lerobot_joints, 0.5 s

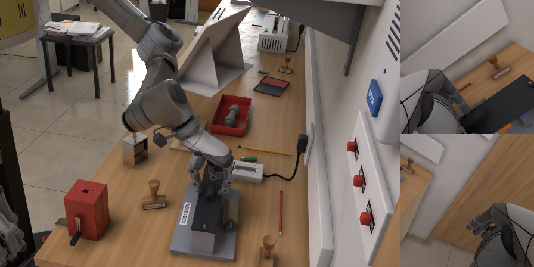R joints 7 47 4 131 40 -93 28, 524 -424 230, 0 0 -100, 100 0 0, 104, tips 9 -10 133, 25 112 135, 7 113 135, -11 113 131. L joints 56 16 -69 80 20 -86 92, 711 -4 97, 1 1 -100, -95 -32 -2, 18, tips 15 -26 134, 16 -75 135, 7 -47 79, -11 -43 71. Torso joints 890. Base. Camera 988 -705 690, -35 79 -51, 90 44 6
{"right_j1.pos": 6.7, "right_j2.pos": 46.6, "right_j3.pos": 4.3, "right_j4.pos": 131.3, "right_j5.pos": 40.4, "right_j6.pos": -93.0, "right_j7.pos": 27.8, "right_grip.pos": 100, "right_thumb_x.pos": 8.8, "right_thumb_y.pos": -10.0, "right_thumb_z.pos": 133.1, "right_index_x.pos": 24.9, "right_index_y.pos": 112.2, "right_index_z.pos": 134.9, "right_middle_x.pos": 6.5, "right_middle_y.pos": 112.7, "right_middle_z.pos": 135.3, "right_ring_x.pos": -11.4, "right_ring_y.pos": 113.1, "right_ring_z.pos": 131.3, "left_j1.pos": 56.1, "left_j2.pos": 16.3, "left_j3.pos": -68.6, "left_j4.pos": 79.9, "left_j5.pos": 19.6, "left_j6.pos": -86.0, "left_j7.pos": 91.7, "left_grip.pos": 18, "left_thumb_x.pos": 14.5, "left_thumb_y.pos": -26.3, "left_thumb_z.pos": 134.4, "left_index_x.pos": 16.2, "left_index_y.pos": -75.1, "left_index_z.pos": 135.4, "left_middle_x.pos": 6.9, "left_middle_y.pos": -46.7, "left_middle_z.pos": 79.5, "left_ring_x.pos": -10.6, "left_ring_y.pos": -43.4, "left_ring_z.pos": 71.0, "t1.pos": 889.6, "forward.pos": 0.0, "left.pos": 0.0, "turn_left.pos": 0.0}

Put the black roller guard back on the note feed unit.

{"right_j1.pos": 6.7, "right_j2.pos": 46.6, "right_j3.pos": 4.3, "right_j4.pos": 131.4, "right_j5.pos": 40.5, "right_j6.pos": -93.0, "right_j7.pos": 27.8, "right_grip.pos": 100, "right_thumb_x.pos": 8.8, "right_thumb_y.pos": -9.9, "right_thumb_z.pos": 133.1, "right_index_x.pos": 24.9, "right_index_y.pos": 112.2, "right_index_z.pos": 134.9, "right_middle_x.pos": 6.5, "right_middle_y.pos": 112.7, "right_middle_z.pos": 135.4, "right_ring_x.pos": -11.4, "right_ring_y.pos": 113.0, "right_ring_z.pos": 131.4, "left_j1.pos": 57.8, "left_j2.pos": 17.7, "left_j3.pos": -66.6, "left_j4.pos": 84.6, "left_j5.pos": 21.4, "left_j6.pos": -90.7, "left_j7.pos": 91.1, "left_grip.pos": 11, "left_thumb_x.pos": 15.2, "left_thumb_y.pos": -30.1, "left_thumb_z.pos": 133.6, "left_index_x.pos": 17.2, "left_index_y.pos": -71.2, "left_index_z.pos": 134.6, "left_middle_x.pos": 7.0, "left_middle_y.pos": -46.7, "left_middle_z.pos": 78.2, "left_ring_x.pos": -10.6, "left_ring_y.pos": -43.4, "left_ring_z.pos": 70.2, "t1.pos": 889.2, "forward.pos": 0.0, "left.pos": 0.1, "turn_left.pos": 0.0}
